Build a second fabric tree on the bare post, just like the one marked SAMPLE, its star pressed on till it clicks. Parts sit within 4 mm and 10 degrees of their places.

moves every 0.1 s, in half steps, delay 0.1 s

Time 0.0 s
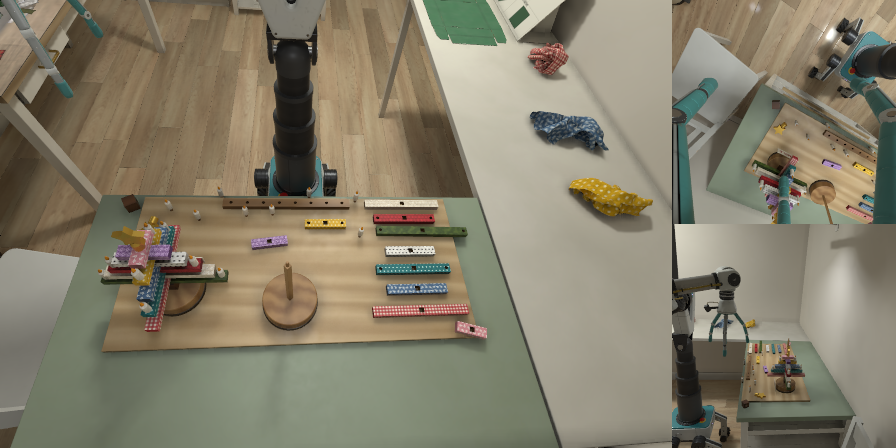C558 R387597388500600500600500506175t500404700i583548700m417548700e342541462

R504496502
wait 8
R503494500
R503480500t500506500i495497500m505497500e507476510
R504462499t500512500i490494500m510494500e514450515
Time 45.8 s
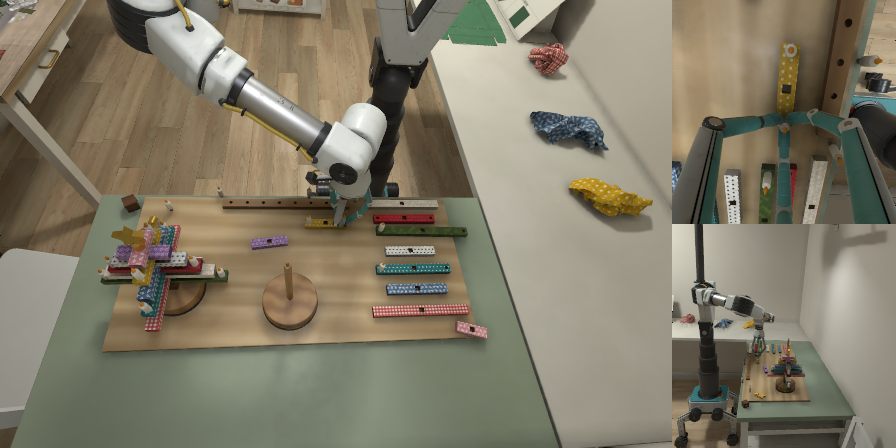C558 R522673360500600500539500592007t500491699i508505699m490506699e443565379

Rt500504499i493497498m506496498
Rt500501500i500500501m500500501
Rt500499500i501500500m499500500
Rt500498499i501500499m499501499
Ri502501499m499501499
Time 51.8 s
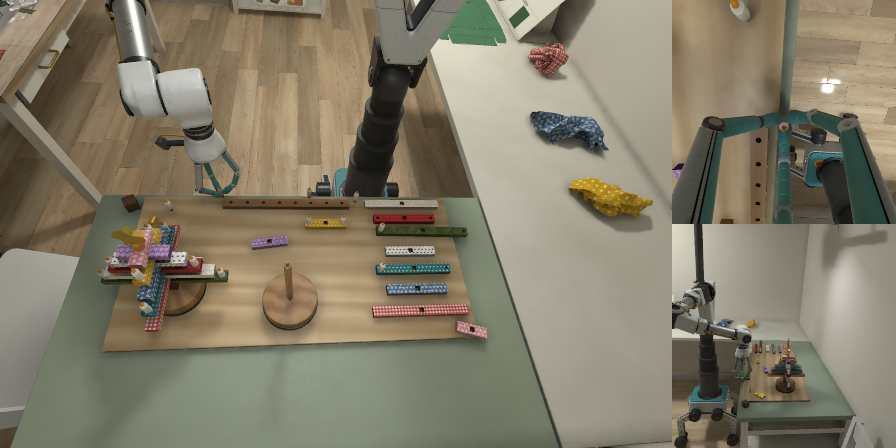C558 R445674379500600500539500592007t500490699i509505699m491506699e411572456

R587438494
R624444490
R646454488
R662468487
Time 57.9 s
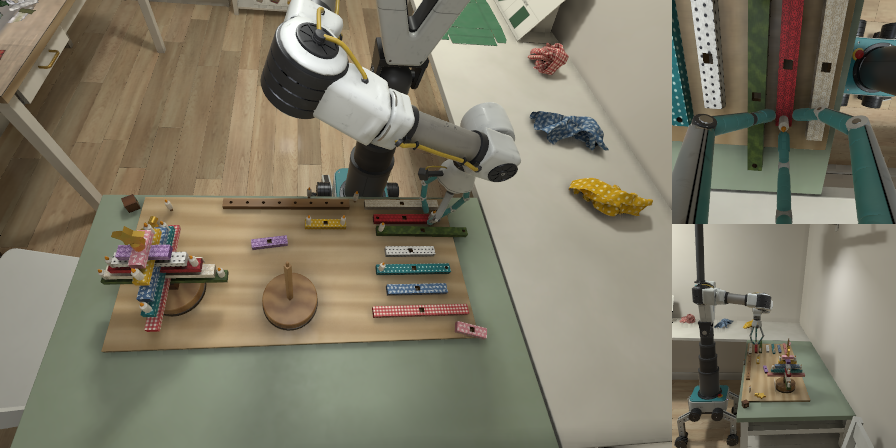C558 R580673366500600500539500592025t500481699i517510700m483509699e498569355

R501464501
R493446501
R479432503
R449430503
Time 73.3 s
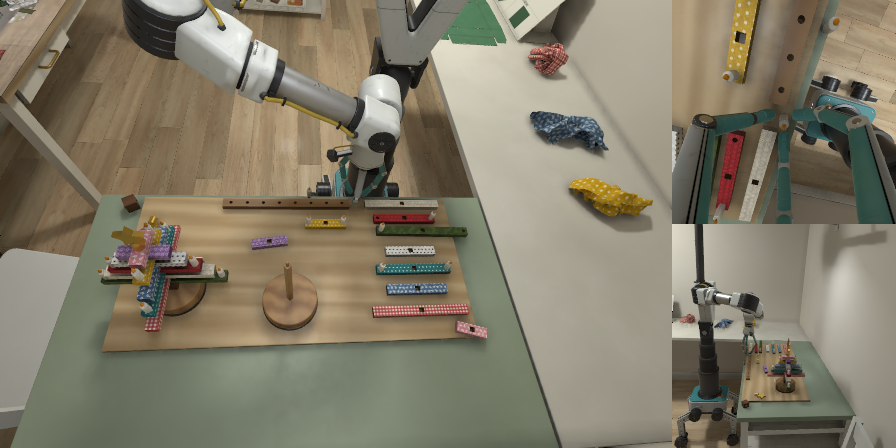C558 R531673379500600500519500598025t500481699i516509699m484509699e451562372

hold
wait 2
Rt500505500i496498500m504498500
hold
Rt500505500m504498500
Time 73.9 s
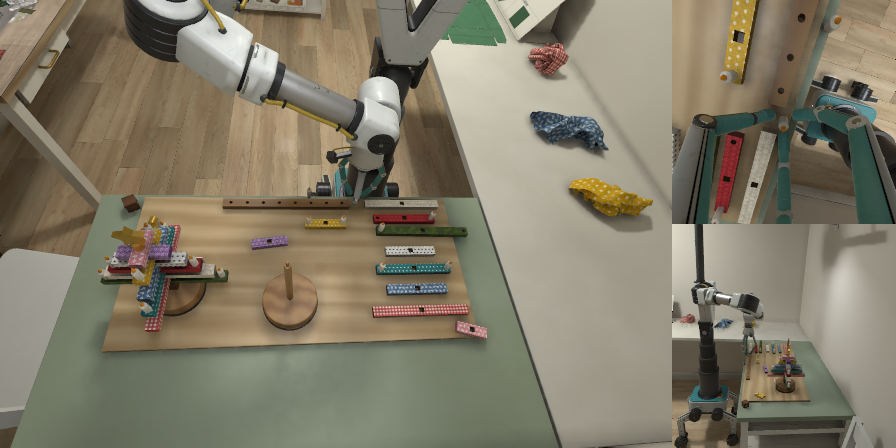C558 R530673379500600500519500598020t500484699i514508699m486508699e451563372

Rt500505500i497498500m504498500
Ri497498500m504498500
Rt500501500i499500500m500499500
Rt500504498i495497498m505497498
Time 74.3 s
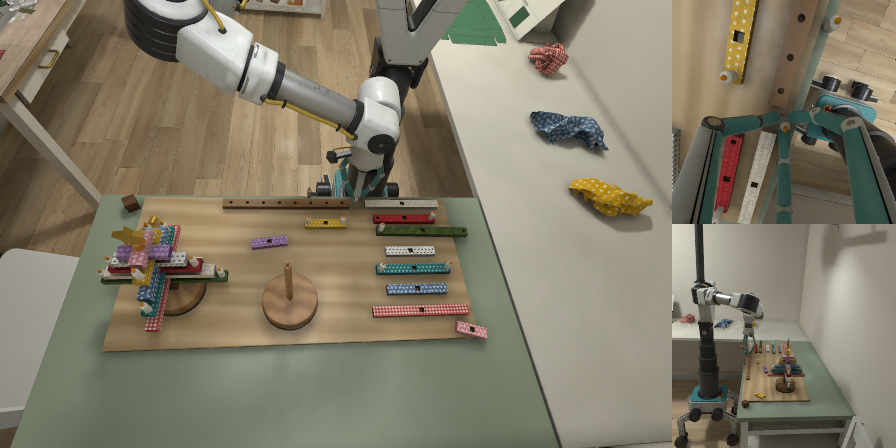C558 R530673379500600500519500598011t500489700i511506699m490506699e451563372

Rt500508497i490494496m511494496
Rt500510497i487492495m513492495
Rt500509497
R504488502m512493495
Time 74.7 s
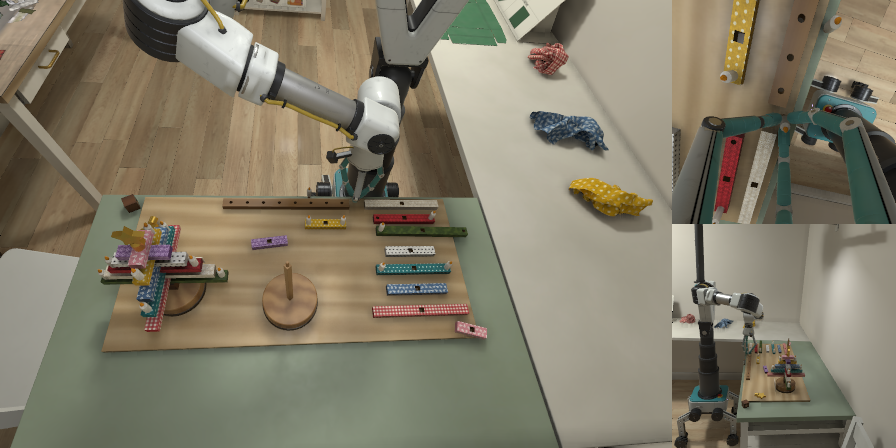C558 R530673379500600500519500598008t500491699i509505699m491505699e451563372

R506470500500502500500i488494495e490480507
R516454488500506500500e501470501
R532446470500514500500
R552458450500522500500
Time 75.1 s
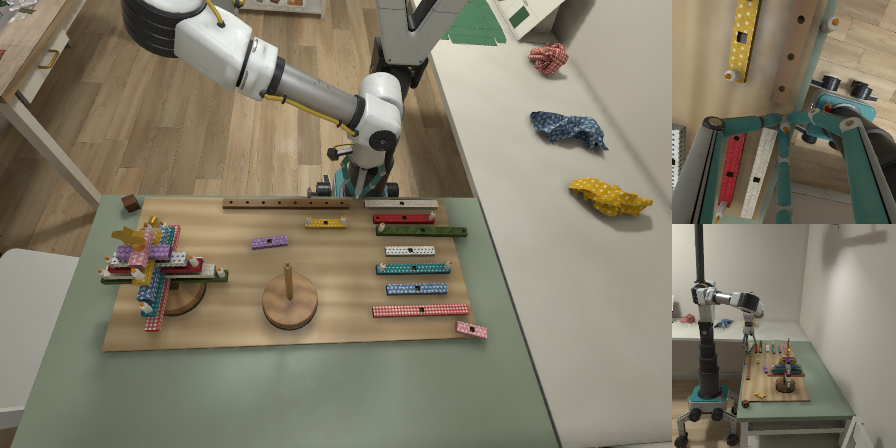C558 R532669378500600500521500598007t500491699i509505699m491505699e452559372

R568480435500528500500
R566504436500528500500
R555520450500522500500
R535522468500514500500
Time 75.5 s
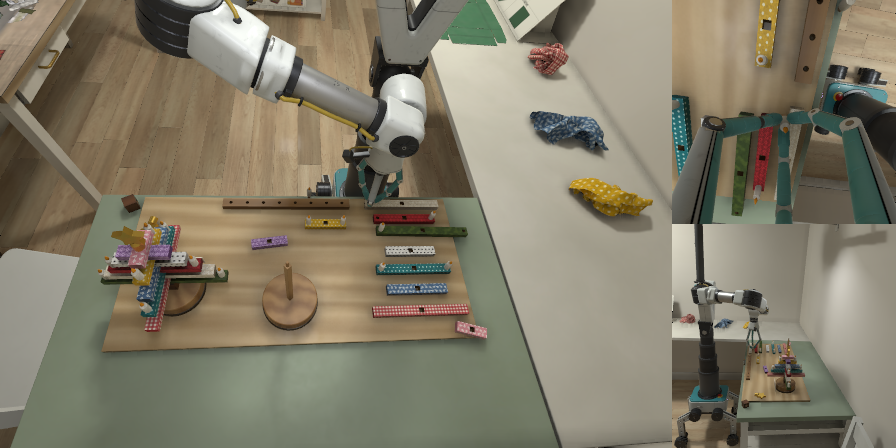C558 R541666368500600501535499594007t500491699i509505699m491505699e461560366

R519514485
hold
hold
hold
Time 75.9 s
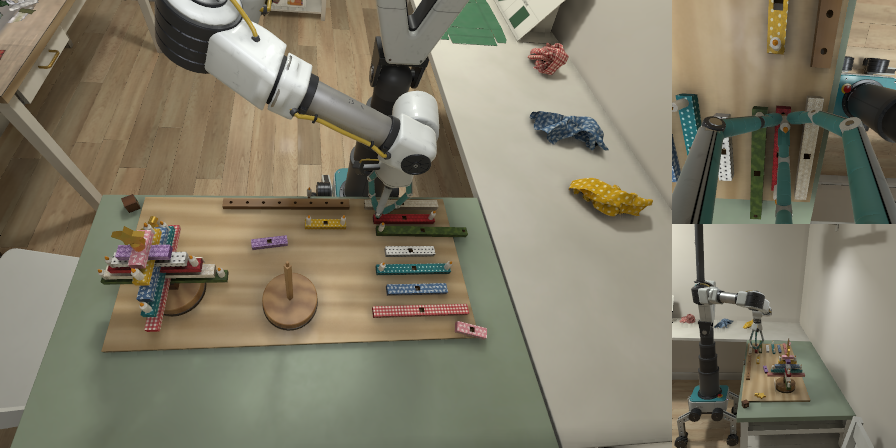C558 R544669365500600501539499592007t500491699i509505699m491505699e463561365

hold
R501502501
R501506501
R501510501
R503510500
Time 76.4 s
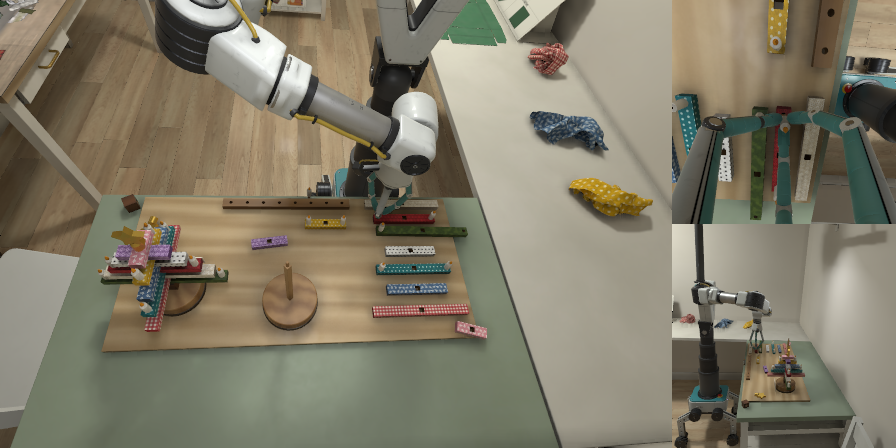C558 R544670365500600501539499592007t500491699i509505699m491505699e463562365

R503512500
R501512501
R503514503
R503512503
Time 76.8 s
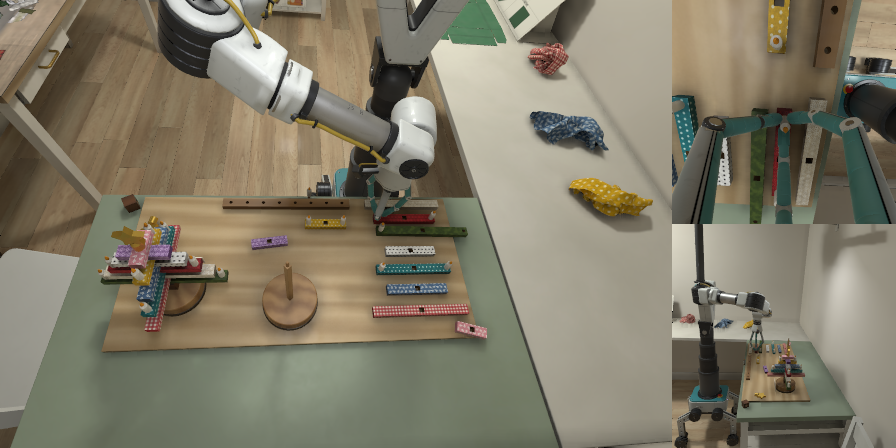C558 R544672365500600501539499592007t500491699i509505699m491505699e464563365

R503508503
hold
hold
hold
Rt500506498i491496497m510495496
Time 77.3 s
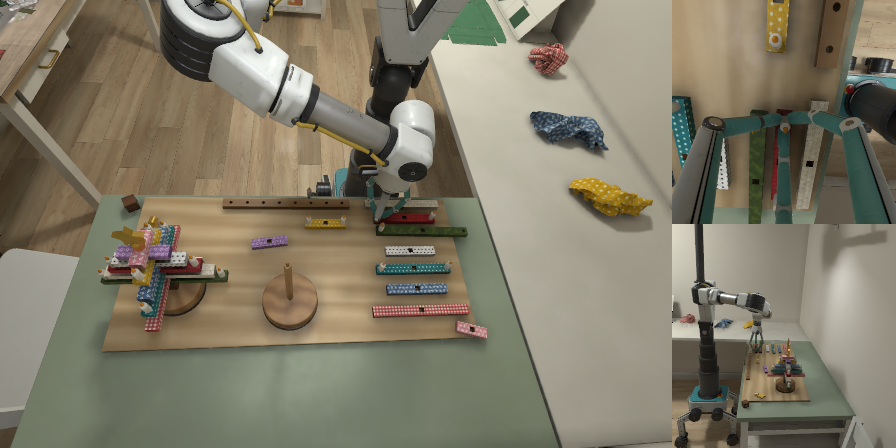C558 R545673365500600501539499592007t500491699i509505699m491505699e464564365

Rt500502499i497499499m503498499
R501498501t500499500i501500500m499500500
Rt500499500i501500500m499501500
Rt500498500i501501500m499501500
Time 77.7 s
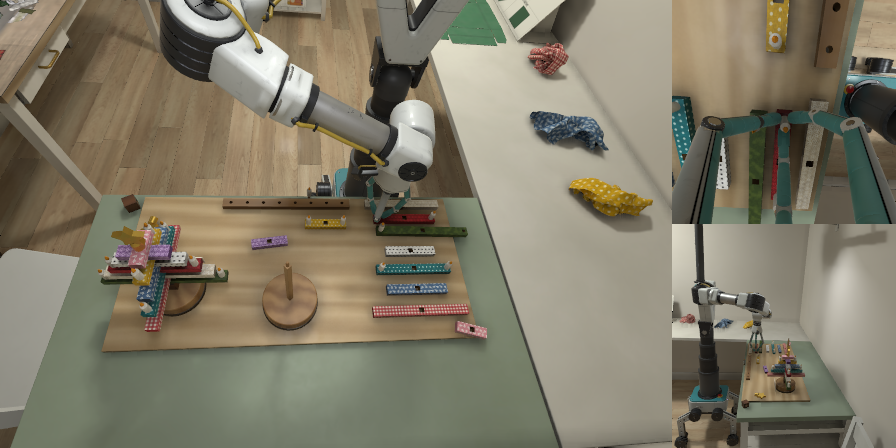C558 R544673365500600501539499592011t500489699i511506699m489506699e464564365

Rt500498500i502501500m498501500
Rt500494500i505503500m495503500
Rt500494500
Rt500495500
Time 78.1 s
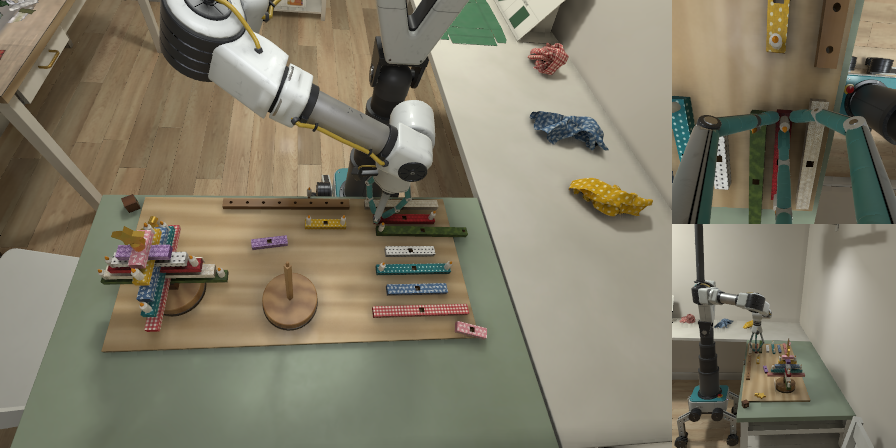C558 R544673365500600501539499592022t500483699i515509699m485509699e464564365

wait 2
R501496501i501500500
R501490501
R503472503e493482504
R500452503500502500500e485466508
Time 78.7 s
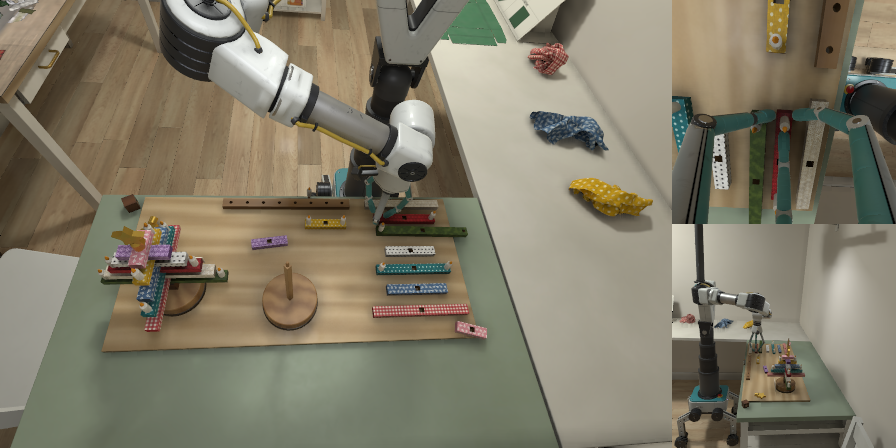C558 R544672364500600501539499592025t500481699i517509699m484509699e464563365

R484438509500508500500e471460519
R461434517499518501500e443462533
R422446533500532500500e410474558
R387464549500546500500m499500500e379488587
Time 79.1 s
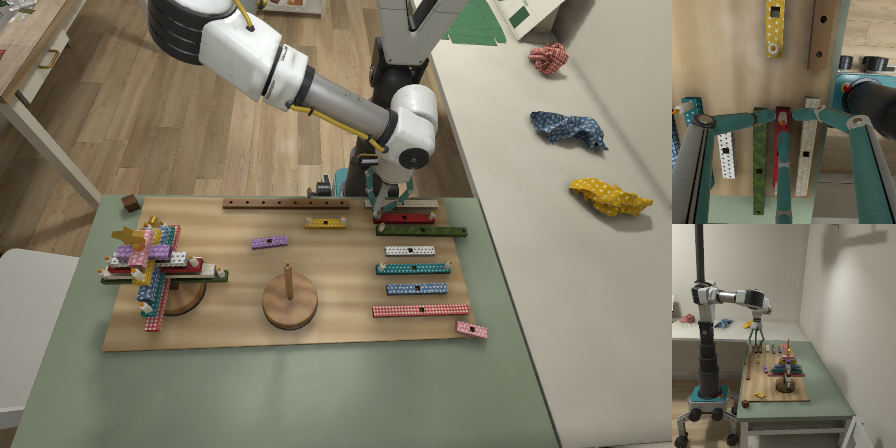C558 R541663366500600500544500590025t500481699i517509699m484509699e457557369

R362486559500556500500e353500615
R350504564500562500500e352514638
R354516563501560501500e362522648
R369524558501556501500
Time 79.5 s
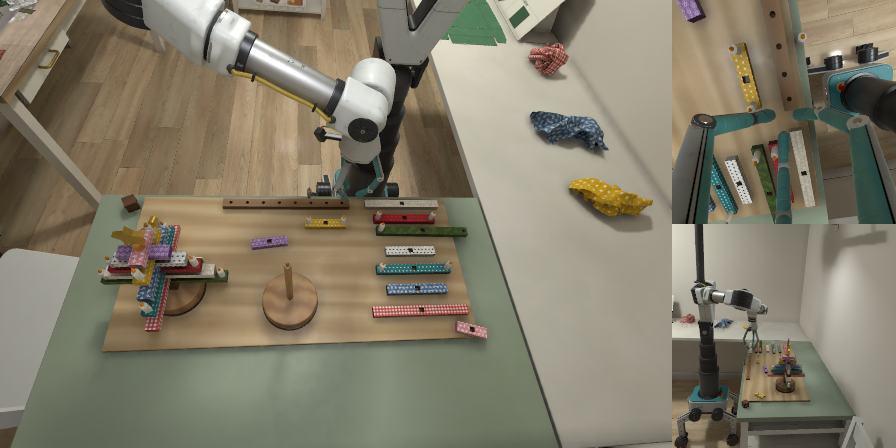C558 R518661374501600500569500572025t500481699i517509699m483509699e433558389

R398526545501544501500
R428526534500532503500
R461518520
R484510509500508503500
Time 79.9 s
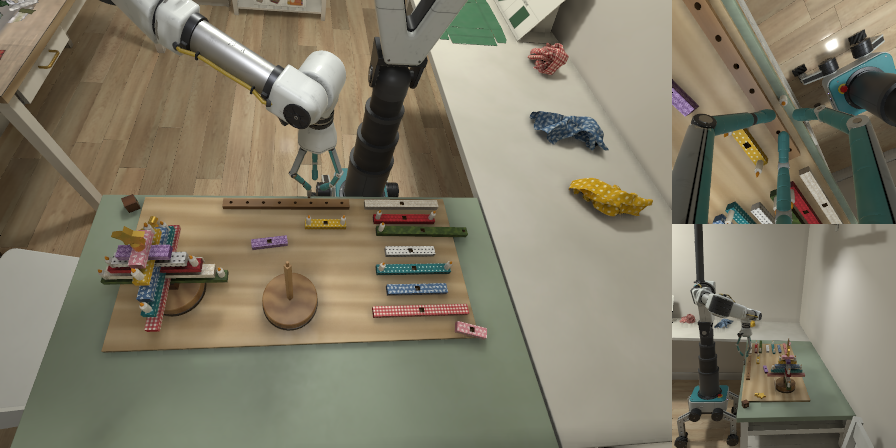C558 R502666381501600500585499553025t500481699i517509699m483509699e422562406

hold
hold
hold
R501512501
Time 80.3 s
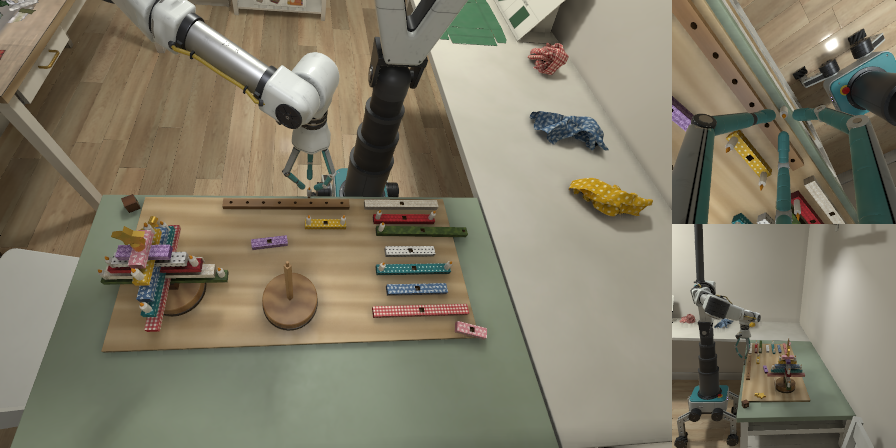C558 R500667382500600500586500552025t500481699i517509699m483509699e421562406

R501528501
R501540501
R501542501e500526500
R503538503e497526503
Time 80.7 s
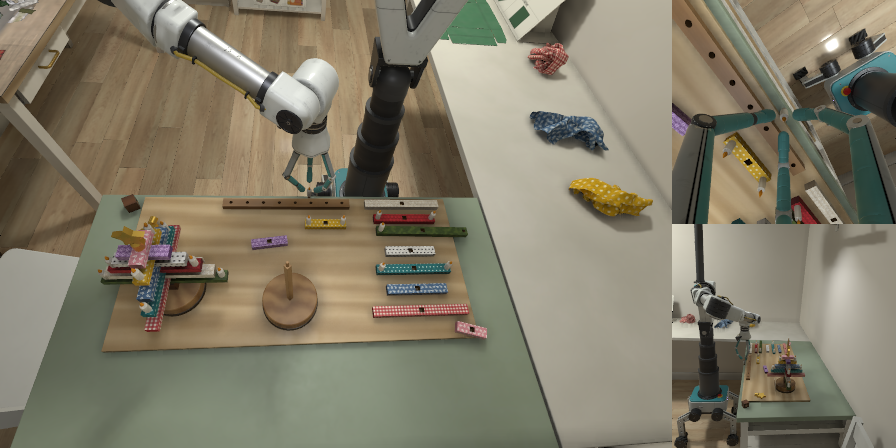C558 R500670382500600500586500552025t500481699i517509699m483509699e422564405

R503528503
R503518503
hold
hold
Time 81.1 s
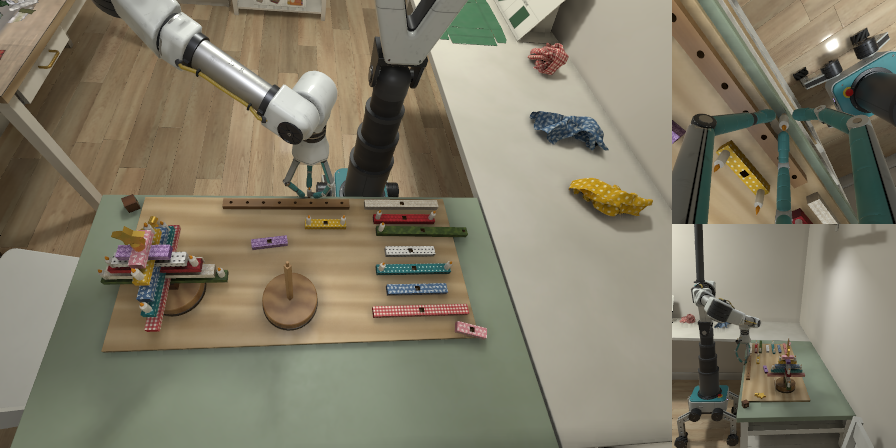C558 R500676382500600500586500552025t500481699i517509699m483509699e423567404

hold
hold
Rt500504500i496498500m504498500
Rt500509500i492496500
Rt500503500i496498500m504498500
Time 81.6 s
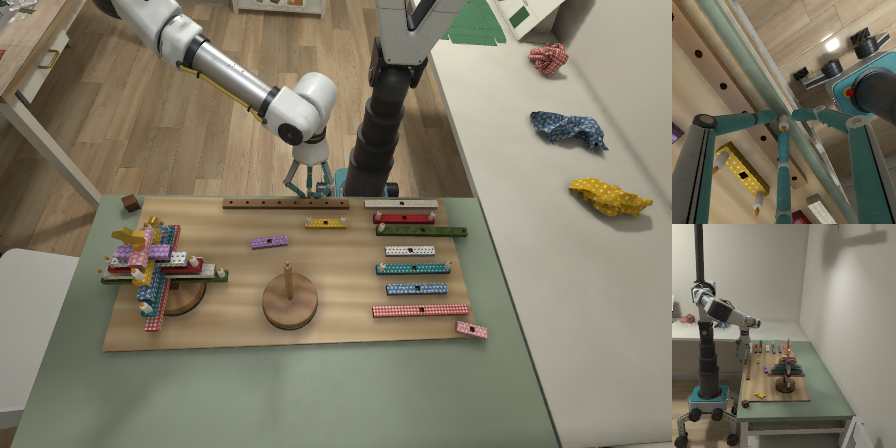C558 R500676382500600500586500552017t500486699i513507699m486508699e423567404

Rt500503500i496498500m504498500
Rt500502500m504498500
Rt500500501i499499500m502499500
Rt500504499i494496498m506497498
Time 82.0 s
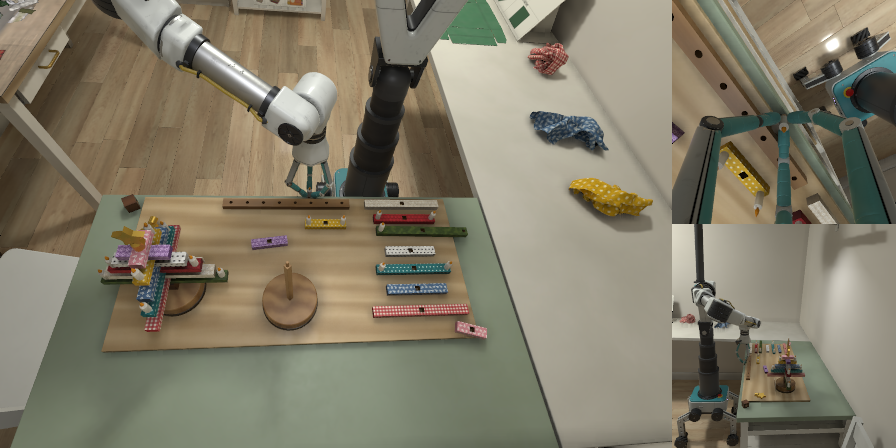C558 R500676382500600500586500552011t500488699i510506699m489506700e423567404

Rt500508497i488493495m511494495
R504486502t500510496i487493494m513493494
R508468500t500508497i488494495m512493495
R529446496500496500500
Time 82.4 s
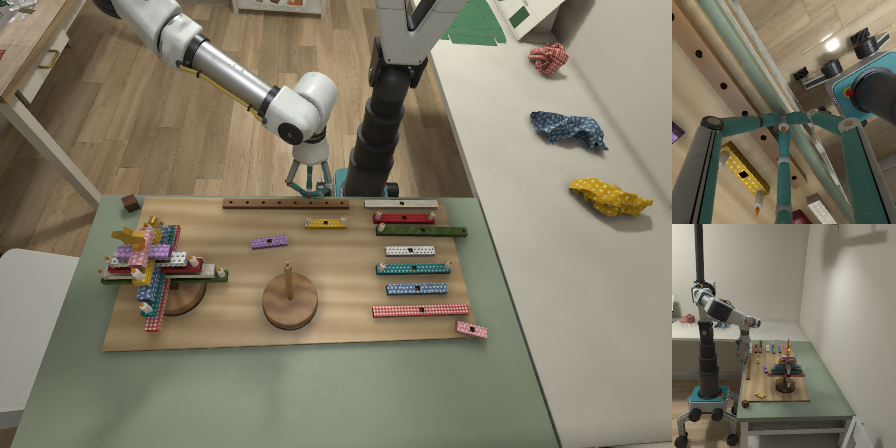C558 R500675382500600500586500552007t500490698i508504698m491505699e422567404

R557430488500490500500
R592426479500482500500e555468417
R624430470500478500500e587462382
R644442465500474500500e616464366
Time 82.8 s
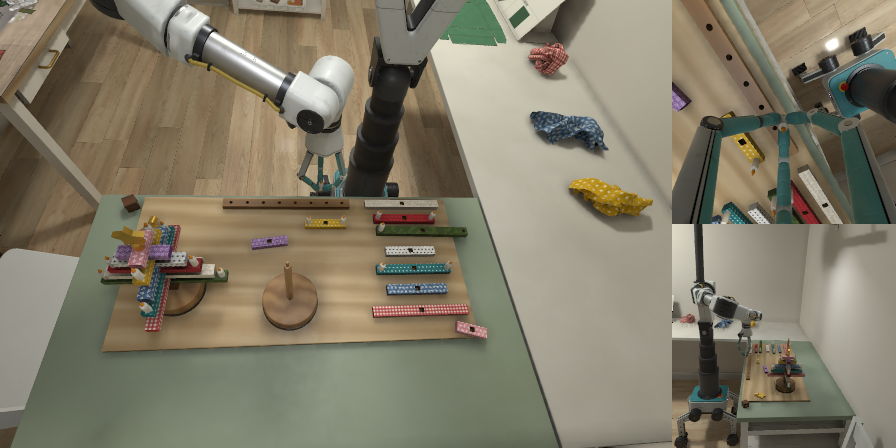C558 R512664379500600500581500558007t500490698i508504698m491505699e430562392

R657454464500472500500e633470367
R664464463500472500500
R664474463500470500500
R664482463501470499500
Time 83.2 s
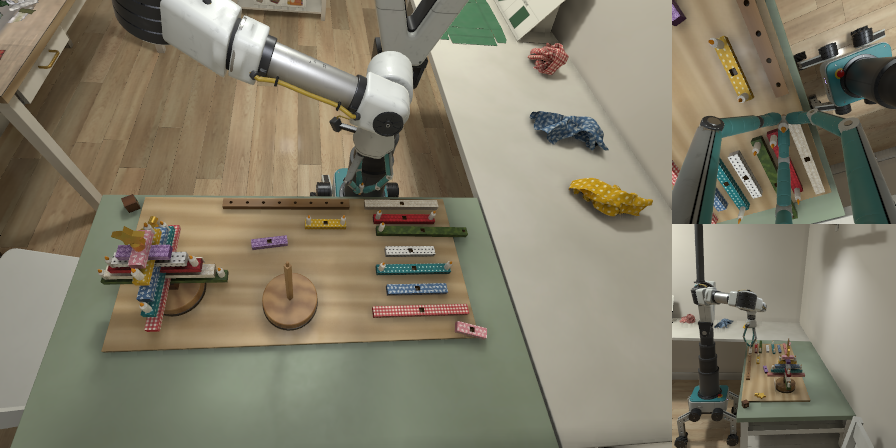C558 R538657372499600500571500570007t500490698i508504698m491505699e455558370

R664488463500470497500e649504426
R667496463500472497500e649506437
R667500463499472499500
R664510463499470499500
